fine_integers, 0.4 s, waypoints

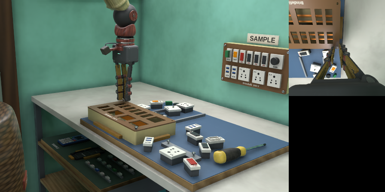R 519 318 86, 1 1 -100, -44 90 1, 15. Camera 304 -818 380, 24 94 -25, 97 -24 2
51929,31776,8603,-7025,30545,128,1541

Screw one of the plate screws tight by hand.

51394,32114,8603,-20795,23459,84,1544
